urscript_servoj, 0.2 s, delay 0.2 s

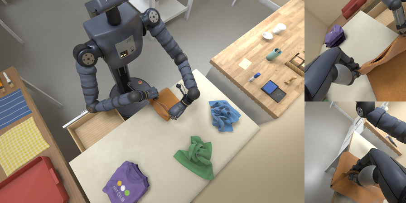R joints 23 27 -41 122 -118 73 154, 373 8 893, 2 21 -98, 9 97 21, 1, tips 16 35 126, 21 51 126, 3 50 125, -12 47 122, -27 49 109. L joints 49 16 -42 75 79 -78 -55, 563 11 894, 0 -16 -99, 0 99 -16, 0, tips 15 -41 123, 22 -50 125, 5 -41 123, -13 -47 122, -28 -49 110. Torso joints 702. Base. Camera 702 -290 1839, -29 26 -92, 63 77 2
servoj([0.4091, 0.4661, -0.7117, 2.1301, -2.0528, 1.2790, 2.6802]) # right
rq_move(253) # right
set_thumb([0.016, 0.035, 0.126]) # right
set_index([0.021, 0.051, 0.126]) # right
set_middle([0.003, 0.050, 0.125]) # right
set_ring([-0.012, 0.047, 0.122]) # right
set_little([-0.027, 0.049, 0.109]) # right
servoj([0.8500, 0.2873, -0.7258, 1.3148, 1.3830, -1.3605, -0.9565]) # left
rq_move(255) # left
set_thumb([0.015, -0.041, 0.123]) # left
set_index([0.022, -0.050, 0.125]) # left
set_middle([0.005, -0.041, 0.123]) # left
set_ring([-0.013, -0.047, 0.122]) # left
set_little([-0.028, -0.049, 0.110]) # left
set_torso([0.702])
set_base([0.000, 0.000, 0.0000])

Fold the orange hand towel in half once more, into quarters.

servoj([0.5115, 0.3303, -0.8285, 2.0781, -2.1955, 1.4001, 2.8129]) # right
rq_move(255) # right
set_thumb([0.017, 0.058, 0.117]) # right
set_index([0.020, 0.038, 0.121]) # right
set_middle([0.004, 0.045, 0.124]) # right
set_ring([-0.012, 0.048, 0.122]) # right
set_little([-0.027, 0.050, 0.109]) # right
servoj([0.8117, 0.3597, -0.6718, 1.3342, 1.4471, -1.3816, -1.0243]) # left
set_thumb([0.020, -0.073, 0.106]) # left
set_index([0.018, -0.028, 0.115]) # left
set_middle([0.006, -0.037, 0.120]) # left
set_base([0.000, 0.000, -0.0002])
